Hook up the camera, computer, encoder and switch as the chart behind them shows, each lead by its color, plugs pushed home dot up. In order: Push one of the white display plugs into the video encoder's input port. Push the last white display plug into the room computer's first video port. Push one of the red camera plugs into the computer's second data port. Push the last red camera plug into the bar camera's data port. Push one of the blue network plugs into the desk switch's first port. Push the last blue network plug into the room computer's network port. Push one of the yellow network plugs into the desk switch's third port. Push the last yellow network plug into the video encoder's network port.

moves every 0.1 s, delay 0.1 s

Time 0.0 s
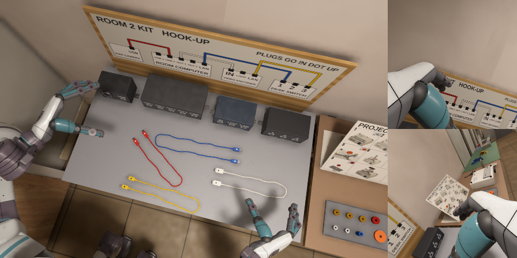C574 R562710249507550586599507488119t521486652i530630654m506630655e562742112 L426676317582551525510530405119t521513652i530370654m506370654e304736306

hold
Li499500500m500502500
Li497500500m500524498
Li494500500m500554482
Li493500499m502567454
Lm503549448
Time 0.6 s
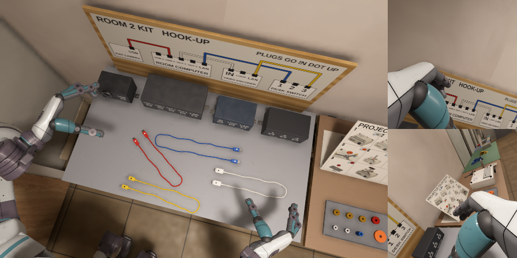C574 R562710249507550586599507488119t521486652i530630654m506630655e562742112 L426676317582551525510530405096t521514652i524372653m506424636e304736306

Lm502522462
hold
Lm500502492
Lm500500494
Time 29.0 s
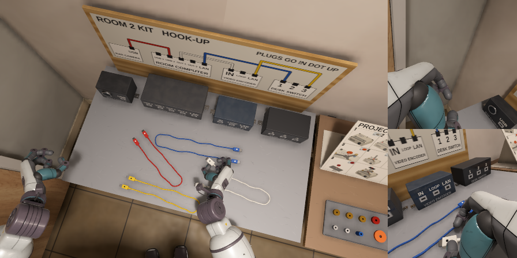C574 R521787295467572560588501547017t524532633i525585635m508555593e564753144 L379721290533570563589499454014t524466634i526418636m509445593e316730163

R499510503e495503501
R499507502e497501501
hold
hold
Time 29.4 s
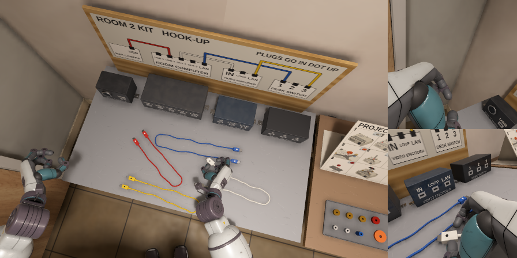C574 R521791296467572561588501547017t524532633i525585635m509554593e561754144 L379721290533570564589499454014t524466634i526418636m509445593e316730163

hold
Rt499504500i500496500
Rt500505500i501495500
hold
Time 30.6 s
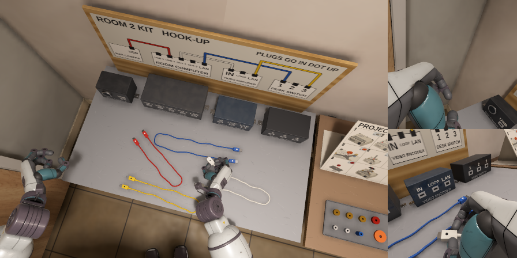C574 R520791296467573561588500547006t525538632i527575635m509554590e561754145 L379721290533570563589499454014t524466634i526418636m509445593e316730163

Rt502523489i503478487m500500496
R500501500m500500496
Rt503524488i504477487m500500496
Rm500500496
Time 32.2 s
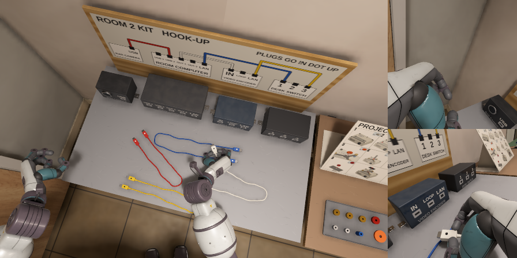C574 R523783310491576565599501513006t524539634i526574636m509556578e539764163 L379721290533570563589499454014t524466634i526418636m509445593e316730163

R503500525497519500500t503524488i505477486e466503544
R504500525497519500500t503525487i505476485e480497548
R505500525498519500500e484494550
R505501525497518500500e478494547
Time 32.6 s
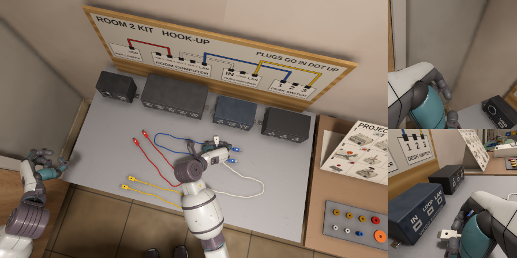C574 R525783320507578562599502486006t524539634i527574636m509556578e528763182 L379721290533570563589499454014t524466634i526418636m509445593e316730163

R504500525497517500500t503523488i504478486e473492544
R504499523498514500500t503525487i504476485
R503499518499510500500
R503501511499506500500t503524487i504477485
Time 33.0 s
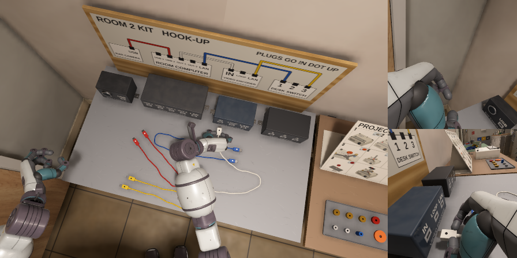C574 R527784329519580557594501466006t524539634i528574636m509556578e518760198 L379721290533570563589499454014t524466634i526418636m509445593e316730163

R501500505t502521489i503479487
Rt502517492i502482490m500500499
Rt502513494i502486493m500501498
Rt502512495i503487494m500500499 L500500500
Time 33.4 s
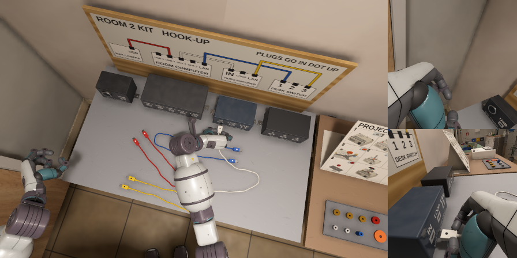C574 R528784331520580556593501464006t524539634i526574636m509556577e517759200 L379721290533570563589499454014t524466634i526418636m509445593e316730163

hold
R499499501499500500500
R497498502498499500500
R497498504497499500500
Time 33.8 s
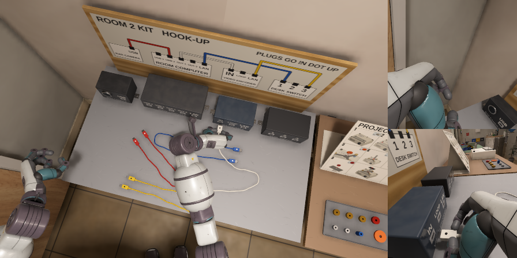C574 R527783331520581555593501464006t525539634i528574636m509556577e517759200 L379721290533570563589499454014t524466634i526418636m509445593e316730163

R499500504m500500501
R501500504
hold
R500500500
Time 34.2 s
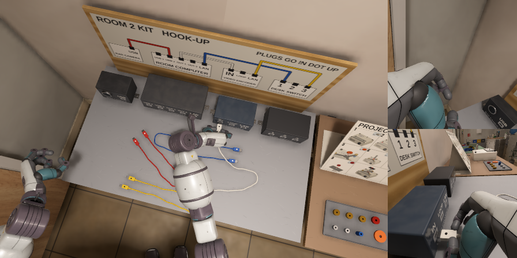C574 R527783332520582554594500465006t525539634i528574636m509556578e516758202 L379721290533570563589499454014t524466634i526418636m509445593e316730163

hold
hold
R500500501500502501500
R500501502500504501500
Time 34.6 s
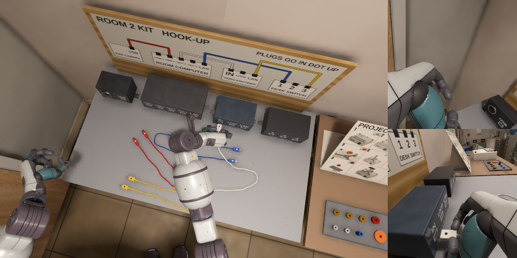C574 R527783332520582554593501464006t525539634i528574636m509556578e516758203 L379721290533570563589499454014t524466634i526418636m509445593e316730163

R501501503
R501500504
R501500504500501500500
R502500505t502515493i502485492
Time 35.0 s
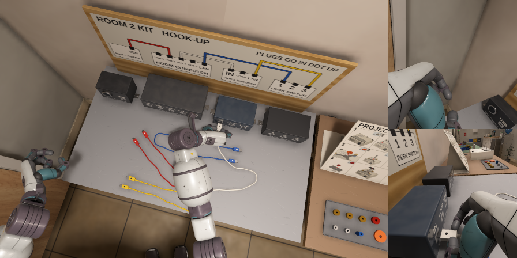C574 R527783333521582553592501462006t524539634i528574636m509556578e515758204 L379721290533570563589499454014t524466634i526418636m509445593e316730163

R502501505t502517492i502483491
Rt503520491i502481489
Rt504522489i503479487
Rt505524488i502477486
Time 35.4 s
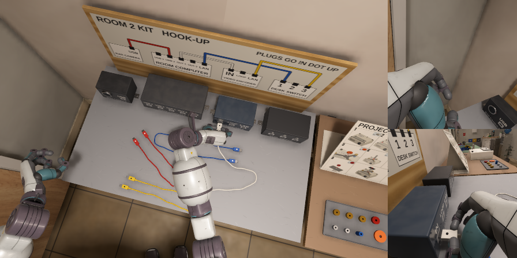C574 R527783334522582553592501461004t521540633i536572636m509556578e515757205 L379721290533570563589499454014t524466634i526418636m509445593e316730163

Rt507524486i496478485
R501501501500500500500
Rt508525486
hold
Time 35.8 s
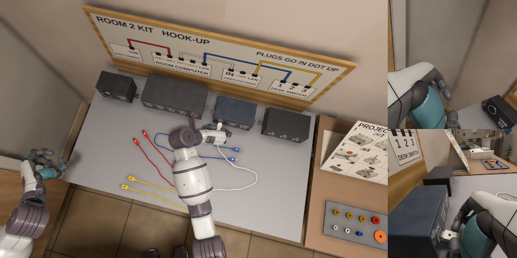C574 R527783334521582553592501461006t521539634i527574637m509556578e514757205 L379721290533570563589499454014t524466634i526418636m509445593e316730163

hold
R500500502500501500500
R500499503500503500500
R500499505500505500500
R500499507500506500500
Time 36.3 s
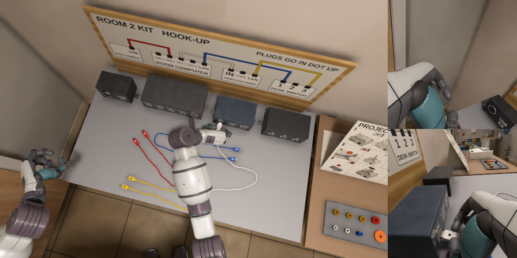C574 R527783335522582553592501460006t521539634i527574637m509556578e514757206 L379721290533570563589499454014t524466634i526418636m509445593e316730163

R500499507500505500500
R501500506
R502500506
R502499506
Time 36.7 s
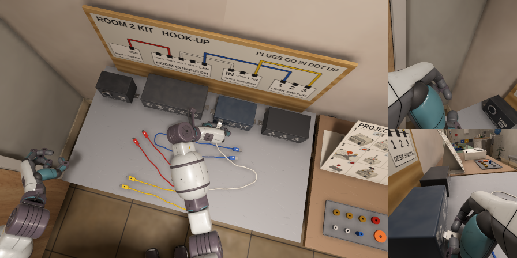C574 R527783337525582551589501454006t523539634i527574637m509556578e511755210 L379721290533570563589499454014t524466634i526418636m509445593e316730163

R501499505
hold
R501501502
hold
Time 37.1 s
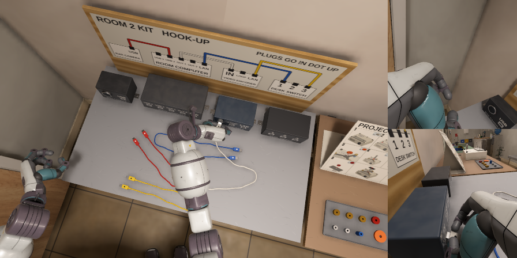C574 R527783338525582551589501454006t524539634i527574637m509556578e511755211 L379721290533570563589499454014t524466634i526418636m509445593e316730163

hold
hold
hold
hold
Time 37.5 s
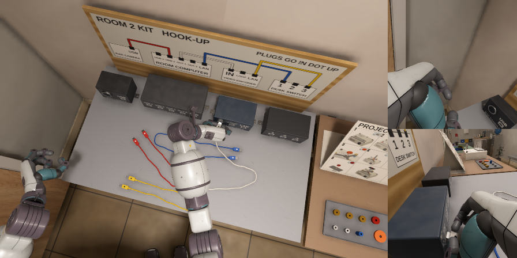C574 R527783338525582551589501454006t524539634i527574637m509556578e511755211 L379721290533570563589499454014t524466634i526418636m509445593e316730163

hold
hold
hold
hold
R500501501
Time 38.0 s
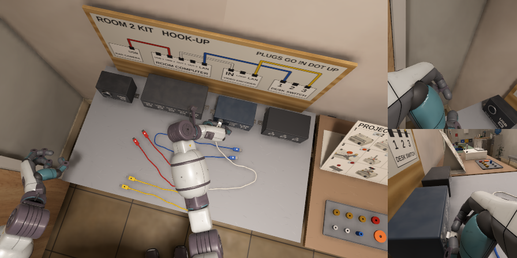C574 R527783338525582551589501454006t524539634i527574637m509556578e511755211 L379721290533570563589499454014t524466634i526418636m509445593e316730163

hold
R501501503500498500500
R502502505500497500500
R503502506500496500500e509500500
R503502507500496500500
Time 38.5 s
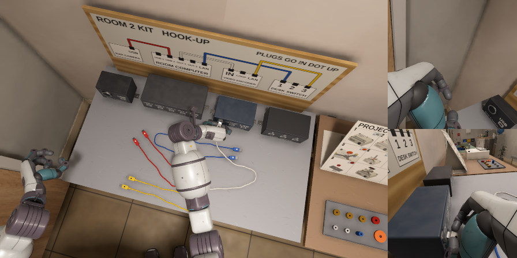C574 R528783339523582552590501457006t524539634i526574637m509556578e512755211 L379721290533570564589499454014t524466634i526418636m509445593e316730163

R503502507500497500500
R502502508
R502503509
R503503510t505524488
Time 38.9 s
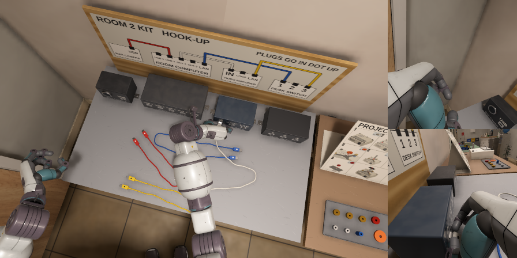C574 R528783339522582553591502460006t522540633i526575637m509556578e514755211 L379721290533570564589499454014t524466634i526418636m509445593e316730163

hold
hold
hold
R501503502
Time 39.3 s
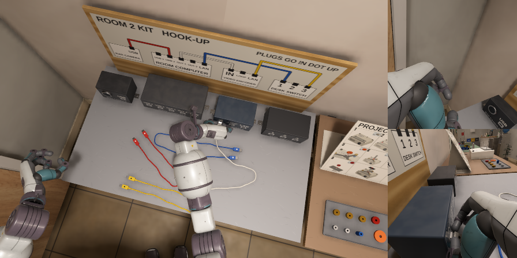C574 R528783340522582553591502459005t521540632i526575637m509556578e514754212 L379721289533570564589499454014t524466634i526418636m509445593e316730163

R500503496
R498503490
R497502487
R497499491t505523488i505477485
